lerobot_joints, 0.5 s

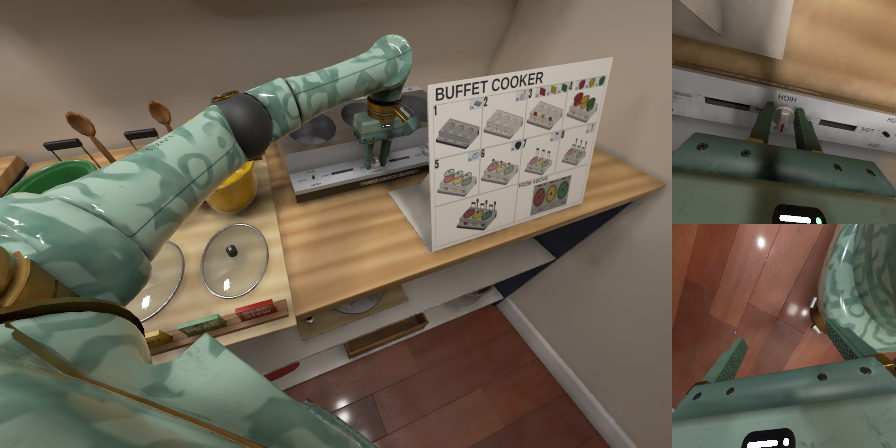R joints 31 32 -123 57 -141 21 -110, 82 -323 362, -26 0 -97, -1 100 0, 110. L joints 96 21 -73 54 117 -120 -59, 658 204 907, 1 0 -100, -75 66 0, 29. Torso joints 234. Base. Head 30 50. Camera 177 38 1264, 56 32 -77, 50 -87 0
{"right_j1.pos": 31.2, "right_j2.pos": 31.9, "right_j3.pos": -123.3, "right_j4.pos": 56.8, "right_j5.pos": -141.1, "right_j6.pos": 21.2, "right_j7.pos": -110.2, "right_grip.pos": 100, "left_j1.pos": 95.6, "left_j2.pos": 21.3, "left_j3.pos": -73.3, "left_j4.pos": 54.3, "left_j5.pos": 117.2, "left_j6.pos": -120.2, "left_j7.pos": -59.0, "left_grip.pos": 26, "t1.pos": 234.4, "forward.pos": 0.0, "left.pos": 0.0, "turn_left.pos": 0.0, "pan.pos": 30.1, "tilt.pos": 50.0}

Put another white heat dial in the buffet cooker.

{"right_j1.pos": 31.2, "right_j2.pos": 32.1, "right_j3.pos": -123.2, "right_j4.pos": 57.1, "right_j5.pos": -141.5, "right_j6.pos": 21.4, "right_j7.pos": -110.0, "right_grip.pos": 100, "left_j1.pos": 96.1, "left_j2.pos": 21.3, "left_j3.pos": -73.4, "left_j4.pos": 54.4, "left_j5.pos": 118.2, "left_j6.pos": -121.4, "left_j7.pos": -58.2, "left_grip.pos": 1, "t1.pos": 234.3, "forward.pos": 0.0, "left.pos": 0.0, "turn_left.pos": 0.0, "pan.pos": 30.0, "tilt.pos": 50.0}
